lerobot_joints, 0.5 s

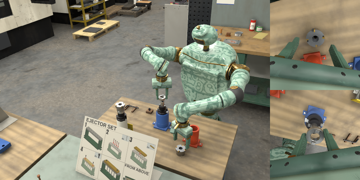R joints 122 11 -94 78 -108 115 -17, 519 -17 218, 0 1 -100, 72 -69 0, 43. L joints 108 26 -105 63 -111 100 -4, 634 219 83, 1 1 -100, -14 -99 -2, 80. Torso joints 260. Base. Camera 1471 814 1035, -57 -64 -52, -72 69 -6
{"right_j1.pos": 121.7, "right_j2.pos": 10.8, "right_j3.pos": -94.4, "right_j4.pos": 77.7, "right_j5.pos": -107.8, "right_j6.pos": 114.7, "right_j7.pos": -17.5, "right_grip.pos": 39, "left_j1.pos": 108.5, "left_j2.pos": 26.5, "left_j3.pos": -104.6, "left_j4.pos": 62.6, "left_j5.pos": -110.7, "left_j6.pos": 99.9, "left_j7.pos": -4.0, "left_grip.pos": 72, "t1.pos": 260.3, "forward.pos": 0.0, "left.pos": 0.0, "turn_left.pos": 0.0}

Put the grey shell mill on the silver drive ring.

{"right_j1.pos": 121.2, "right_j2.pos": 10.0, "right_j3.pos": -94.7, "right_j4.pos": 77.4, "right_j5.pos": -108.3, "right_j6.pos": 114.2, "right_j7.pos": -16.5, "right_grip.pos": 30, "left_j1.pos": 108.5, "left_j2.pos": 26.5, "left_j3.pos": -104.6, "left_j4.pos": 62.6, "left_j5.pos": -110.7, "left_j6.pos": 99.9, "left_j7.pos": -4.0, "left_grip.pos": 72, "t1.pos": 260.4, "forward.pos": -0.1, "left.pos": 0.0, "turn_left.pos": 0.0}
